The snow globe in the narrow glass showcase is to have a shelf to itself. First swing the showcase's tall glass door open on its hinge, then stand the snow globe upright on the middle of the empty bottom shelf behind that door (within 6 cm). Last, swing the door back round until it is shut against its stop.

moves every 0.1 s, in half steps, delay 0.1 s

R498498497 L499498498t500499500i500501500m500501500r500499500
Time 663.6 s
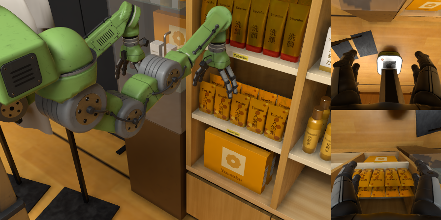C535 R539667525500600500421500561126t518426647i518574647m482574647r482426647e492619465 L465667542500600500579500439126t518574647i518426647m482426647r482574647e407629497

R504498492500502500500 L500496500503500498500t500494500i500506500m500506500r500494500
R517498483500504500500 L503494500508500494500t500488500i500512500m500512500r500488500
R536498465500510500500 L508490504514500488500t500489500i500512500m500512500r500488500
R557498445500516500500 L512484506520502483500t500491500i500511500m500511500r500489500
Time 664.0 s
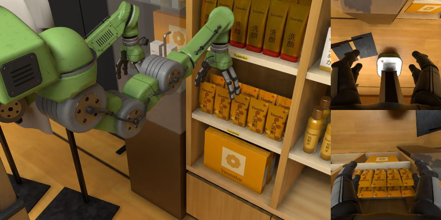C535 R543667522500600500423500564126t518426647i518574647m482574647r482426647e494619463 L466666543504600505579500439110t518563647i518437647m482437647r482563647e406632495

R571498430500518500500 L516480508527502479500t500494500i500511500m500511500r500489500
R575498423500520500500 L520480508530502476500t500495500i500511500m500511500r500489500
R574498418502522499500 L521480509530502474500t500495500i500511500m500511500r500489500
R570498416500522497500 L521480512530502474500t500493500i500511500m500511500r500489500
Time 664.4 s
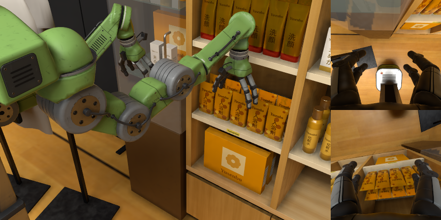C535 R559667506499600501434499575126t518426647i518574647m482574647r482426647e502620456 L471662545521595525578499437090t518556647i518450647m482450647r482550647e403641491

R563498416499520498500 L519480513530502474500t500492500i500511500m500511500r500489500
R558498420500520500500 L518480512530502476500t500491500i500512500m500512500r500488500
R548498432500516500500 L518480512532502475500t500491500i500512500m500512500r500488500
R531496451499510498500 L521480512530502474500t500491500i500512500m500512500r500488500
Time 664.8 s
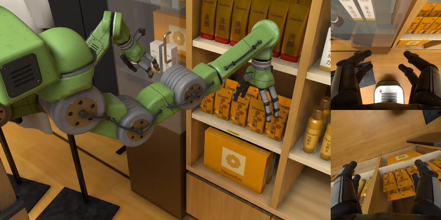C535 R572667490499600501445499583126t518426647i518574647m482574647r482426647e509620448 L476657549537582544577499436066t518545647i518463647m482463647r482537647e400651487

R515498472499506498500 L521480512530502474500t500492500i500512500m500512500r500488500
R502498489 L519482513530502474500t500490500i500506500m500506500r500494500
L518482515530502474500t500488500i500506500m500506500r500494500
L519482513532502475500t500488500
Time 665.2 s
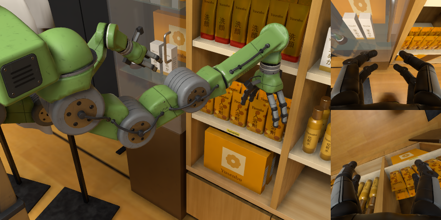C535 R574667486500600500447500585126t518426647i518574647m482574647r482426647e510620446 L482653552552562559576499435043t518533647i518473647m482473647r482527647e396660483

L519482513532502475500t500496499i500508498m500508498r500492498
L520484515530502476500t500488496i500520493m500520493r500480493
L522488517525502477500t500497499i500503499m500503499r500497499
L522492521522502479500t500498501i500494502m500494502r500506502
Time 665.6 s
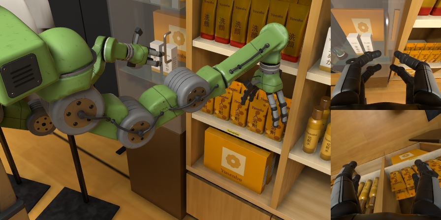C535 R574667486500600500447500585126t518426647i518574647m482574647r482426647e510620446 L487649555561540568575500434018t518521645i518487643m482487643r482513643e392666480

L524498527518502485500
L525502532515500487500t500501501
L526504533512500489500
L525506532510500493500
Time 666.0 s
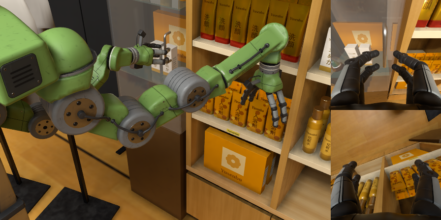C535 R574667487500600500447500585126t518426647i518574647m482574647r482426647e510620446 L493649562565526572574500433031t518524647i518477647m482477647r482523647e394668482

L520506525508500494500
L514504517505500494500
L506500508
L500500503
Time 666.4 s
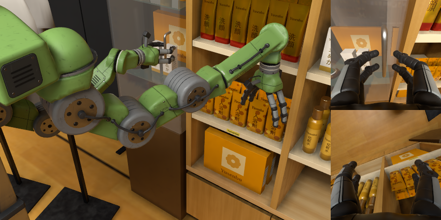C535 R574667486500600500447500585126t518426647i518574647m482574647r482426647e510620446 L497650566565521573574500433031t518524647i518476647m482476647r482524647e396669484

hold
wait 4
R493496497 L494496499
hold
L494498499
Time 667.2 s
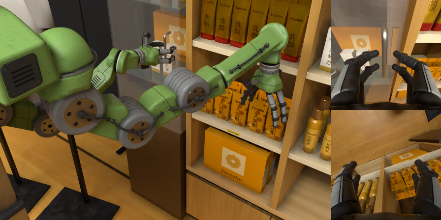C535 R574667486500600500447500585126t518426647i518574647m482574647r482426647e509620446 L497649566565521573574500433031t518524647i518476647m482476647r482524647e396669484

hold
hold
L496500501t500497500i500503500m500503500r500497500
Lt500495500i500505500m500505500r500495500
L496502501t500495500i500505500m500505500r500495500
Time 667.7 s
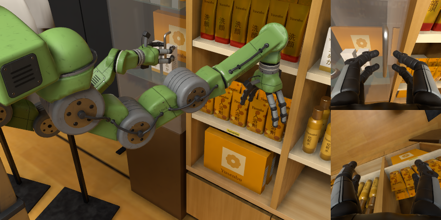C535 R574667486500600500447500585126t518426647i518574647m482574647r482426647e509620446 L496650566565521573574500433027t518521647i518478647m482478647r482522647e395669484

L496502501t500495500i500505500m500505500r500495500
Lt500495500i500505500m500505500r500495500
L494498499t500495500i500505500m500505500r500495500
L490498493t500495500i500505500m500505500r500495500
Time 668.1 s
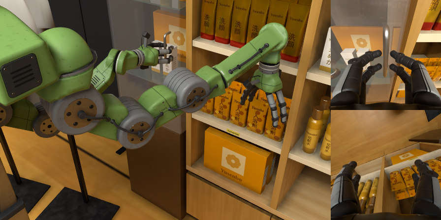C535 R574667486500600500447500585126t518426647i518574647m482574647r482426647e509620446 L496650566565521573574500433014t518515647i518484647m482484647r482516647e395669483

L482498485t500495500i500506500m500506500r500494500
L466498470500502500500t500495500i500506500m500506500r500494500
L450498457502504499500t500495500i500506500m500506500r500494500
L431498448502504499500t500499499i500501499m500506499r500500499
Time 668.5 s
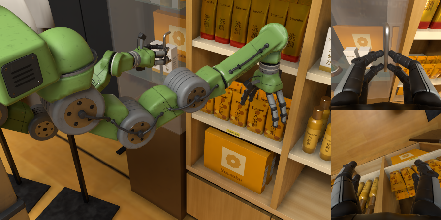C535 R574667486500600500447500585126t518426647i518574647m482574647r482426647e509620446 L490650560566521572573500432003t518510647i518490647m482491647r482509647e389671479

L421498443500504500500t500498499i500503499m500502499r500497499
L414498444t500491496i500514494m500513494r500486494
L409500447t500482492i500525487m500523487r500474487
L407500455t500479488i500530481m500529481r500469481
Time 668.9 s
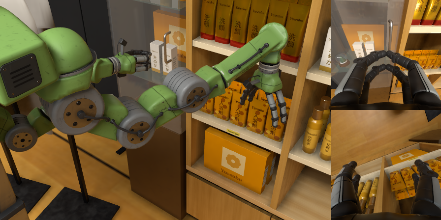C535 R574667486500600500447500585126t518426647i518574647m482574647r482426647e509620446 L473650549568521571572500431000t518506646i518495645m482495646r482505646e372674469

L406500461500498500500i500528482r500471482
L412498469500496500500
L419498476500494500500t500484490i500524485m500524485r500476485
L431500482500494500500t500492494i500514491m500515491r500486491
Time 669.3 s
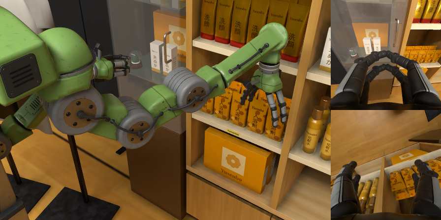C535 R574667486500600500447500585126t518426647i518574647m482574647r482426647e510620446 L454650542566521572573500432000t518505645i518495645m482495645r482505645e356672459

L443500489500494500500t500507499i500496498m500496498r500504498
L455500492t500516501i500482502m500483501r500517501
L465500495502496499500t500516502i500481503m500482502r500518502
L477500495502496499500i500485503r500514503
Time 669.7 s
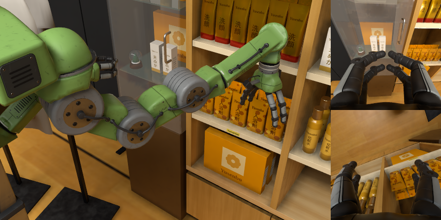C535 R574667486500600500447500585126t518426647i518574647m482574647r482426647e510620446 L444650540564521574576500435024t518521646i518481646m482481646r482520646e349671452

L483500493500494500500t500504501i500494501m500494501r500506501
L481500479500490500500
L477500465500484500500t500499500e464500515
Re501490502 L483500451500478500500i500501500m500501500r500499500
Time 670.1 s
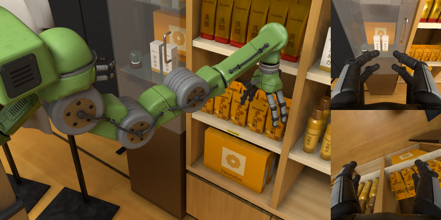C535 R574667486500600500447500585126t518426647i518574647m482574647r482426647e510620446 L441650536559521578580500440029t518523646i518478647m482477646r482523647e343670452

L498498445500472500500t500499500
Re500492500 L531496446500470500500e559528581
L565500449500468500500t500499500i500501500m500501500r500499500
L591500453500468500500
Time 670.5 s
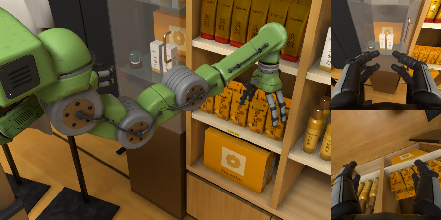C535 R573667486500600500447500585126t518426647i518574647m482574647r482426647e509619446 L445650526542521588590500457027t518522646i518479647m482478646r482522647e352674466

L602496457500468500500
L593496476500470500500
L578496499499472498500
R494496499 L555498537499474498500
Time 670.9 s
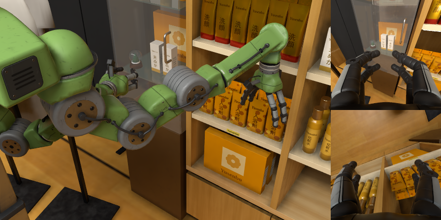C535 R574667486500600500447500585126t518426647i518574647m482574647r482426647e509619446 L465650521521520596598500479026t518521646i518479647m482479646r482521647e383673466

L536498568497476500500
L518498588498480501500
L505500590500482500500t500503500i500497500m500497500r500503500
L487500568500486500500t500509500i500491500m500491500r500509500
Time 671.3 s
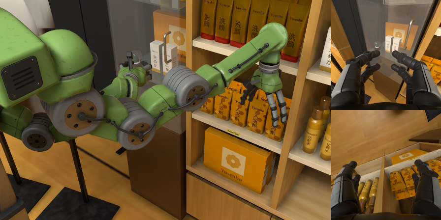C535 R574667486500600500447500585126t518426647i518574647m482574647r482426647e509619446 L470650537504521598600500496027t518522646i518479647m482478646r482522647e398670470

L470500541497490500500t500514500i500486500m500486500r500514500
L450498513t500517500i500483500m500483500r500517500
L435498495497498500500t500515500i500484500m500484500r500515500
L420498491497498500500t500509500
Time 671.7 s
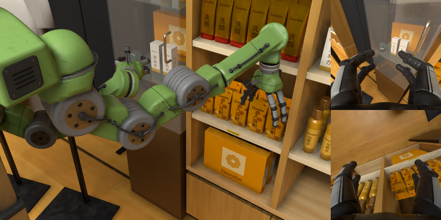C535 R574667486500600500447500585126t518426647i518574647m482574647r482426647e509619446 L461650542500522597600500500062t518540646i518462647m482461647r482538647e393671471

L408498494496496501500
L400500500494496499500m500498500
L397500507494494499500
L399500513493494500500r500501500
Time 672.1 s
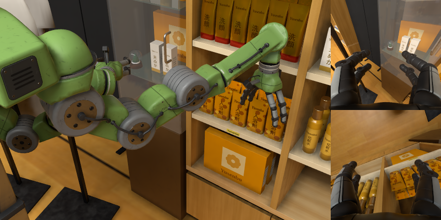C535 R574667486500600500447500585126t518426647i518574647m482574647r482426647e509619446 L442650542498526597600499502071t518544646i518456647m482456647r482543647e378673469

L403498519
L413498522496496501500
L424500524496496501500
L437498525496496501500
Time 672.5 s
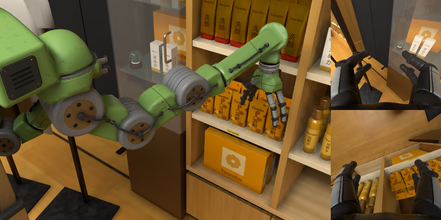C535 R574666486500600500447500585126t518426647i518574647m482574647r482426647e509619446 L424650546496530595600500504071t518544646i518456647m482456647r482544647e365673466

L447498525496496501500
L457498523497496500500
L465500523497498500500
L471500521497498500500
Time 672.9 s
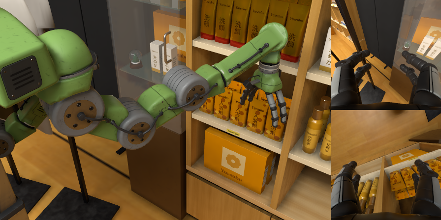C535 R574667486500600500447500585126t518426647i518574647m482574647r482426647e509619446 L415650552494533594600500506071t518544646i518456647m482456647r482544647e361673464

L475498517497498500500
L482498513
L489498508
hold
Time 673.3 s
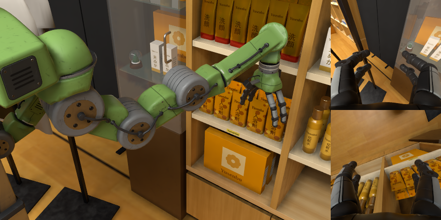C535 R574667486500600500447500585126t518426647i518574647m482574647r482426647e509619446 L411650555494534594600500507071t518544646i518456647m482456647r482544647e361673463

hold
L497500500
hold
L499500498t500497500i500502500m500503500r500497500
L512498499500504500500t500491500i500508500m500508500r500492500
L532498500500510500500t500488500i500512500m500512500r500488500
L559498500500518500500t500488500i500512500m500512500r500488500
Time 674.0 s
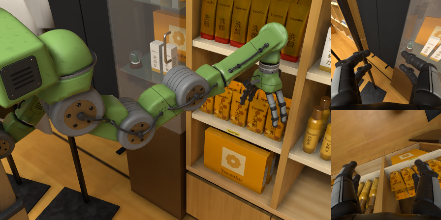C535 R574667486500600500447500585126t518426647i518574647m482574647r482426647e509619446 L413650555495534594600500505062t518538647i518460647m482460647r482539647e363673463

L582496501500526500500t500488500i500512500m500512500r500488500
L596496501502532499500t500497499i500505499m500504499r500496499
L602496502500534497500t500488497i500518495m500517495r500483495
L603496501500536497500t500498500i500504500m500504500r500496500
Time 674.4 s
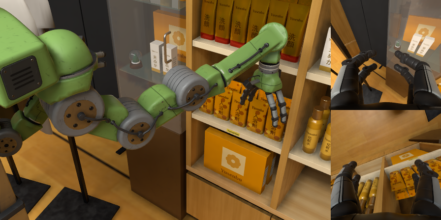C535 R574667486500600500447500585126t518426647i518574647m482574647r482426647e509619446 L432649555513534593599500487039t518527646i518472646m482472646r482528646e370673468

L603496501502536499500t500494499i500509498m500509498r500491498
L603496501502536499500t500486496i500519494m500519494r500480494
L604496502500536500500t500502501i500497501m500497501r500503501
L604496502500536500500m500492503r500508503
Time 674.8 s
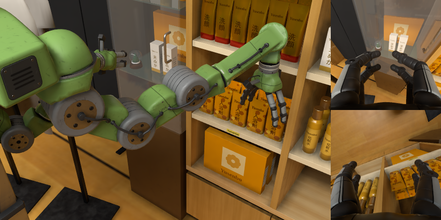C535 R574667486500600500447500585126t518426647i518574647m482574647r482426647e509619446 L454649556535533588593500463010t518514643i518489642m482488642r482511642e378673472

L604496502500536497500
L598498504500534497500
L591496507502530496500
L580498512505526497500
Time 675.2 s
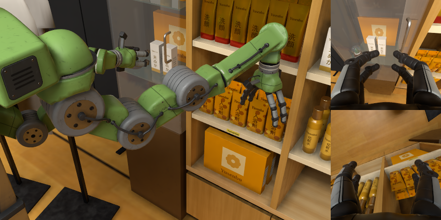C535 R574667486500600500447500585126t518426647i518574647m482574647r482426647e509619446 L477648556554533578582500443031t518524646i518477646m482477646r482523646e388671478

L566502517505520497500
L548504523505512494500
L537504528507506493500
L527506532509502491500
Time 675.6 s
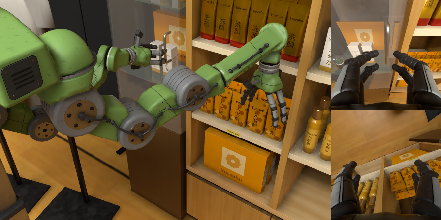C535 R574667486500600500447500585126t518426647i518574647m482574647r482426647e509619446 L491649560563528572575500434032t518524647i518476646m482476646r482523646e394671482

L524506530509502491500
L515506521507502493500
L509502513
L502500506
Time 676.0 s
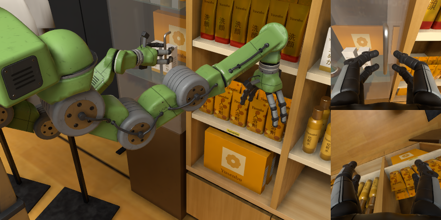C535 R574667486500600500447500585126t518426647i518574647m482574647r482426647e509619446 L496650565565522573574500433032t518524647i518476646m482476646r482523646e396671484

hold
hold
Lt500497500i500502500m500502500r500497500
Lt500495500i500504500m500504500r500495500
Li500504500m500504500
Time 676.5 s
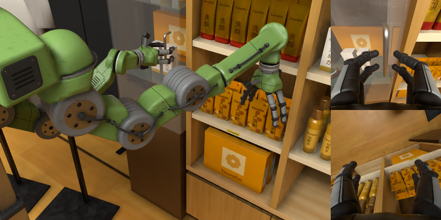C535 R574667486500600500447500585126t518426647i518574647m482574647r482426647e509619446 L496650566565521573574500433030t518523646i518477646m482477646r482522647e396671484

Lt500495500i500504500m500504500r500495500
Lt500495500i500504500m500504500r500495500
Lt500495500i500504500m500504500r500495500
Lt500495500i500504500m500504500r500495500
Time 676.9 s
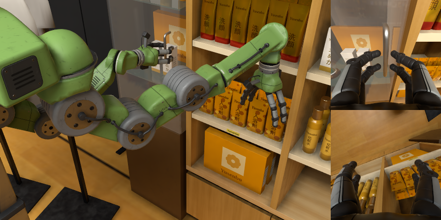C535 R574667486500600500447500585126t518426647i518574647m482574647r482426647e509619446 L496650566565521573574500433018t518516646i518482646m482482646r482516647e396671484

Lt500495500i500504500m500504500r500495500
Lt500495500i500504500m500504500r500495500
Lt500495500i500504500m500504500r500495500
Lt500495500i500504500m500504500r500495500
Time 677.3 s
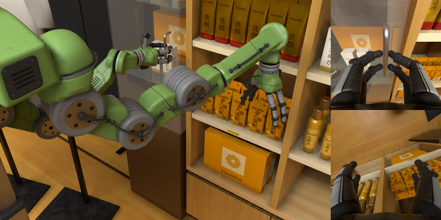C535 R574667486500600500447500585126t518426647i518574647m482574647r482426647e509619446 L496650566565521573574500433007t518510646i518486646m482486646r482511647e396671484

Lt500495500i500504500m500504500r500495500
Li500504500m500505500r500495500
Li500504500m500505500
Li500505500m500505500r500500499
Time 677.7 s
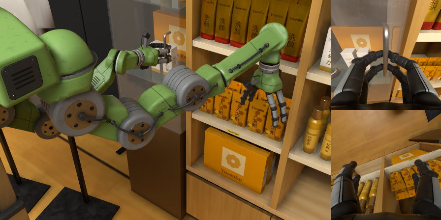C535 R574667486500600500447500585126t518426647i518574647m482574647r482426647e509619446 L496650566565521573574500433000t518505647i518490647m482491647r482506647e396671484

Li500505500m500500499
Lt500493497i500509496m500509496r500489495
L497498500t500496498i500504497m500505497r500492497
Lt500496498i500504497m500505498
